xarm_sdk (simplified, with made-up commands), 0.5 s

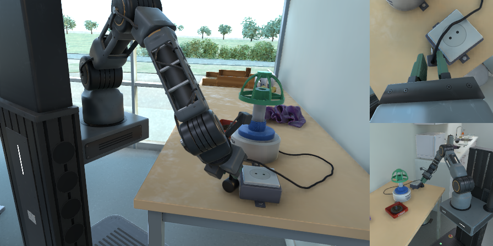R 52 -503 68, 71 -4 -70, -6 -100 0, 24. Base. Camera -480 -734 382, 77 55 -33, 59 -81 4
arm.set_servo_cartesian([51.9, -502.8, 68.2, -179.7, -45.5, -3.7])
arm.set_gripper_position(213)
base.move(0.0, 0.0, 0.0)

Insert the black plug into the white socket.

arm.set_servo_cartesian([61.0, -503.4, 59.6, -179.8, -45.5, -3.6])
arm.set_gripper_position(59)
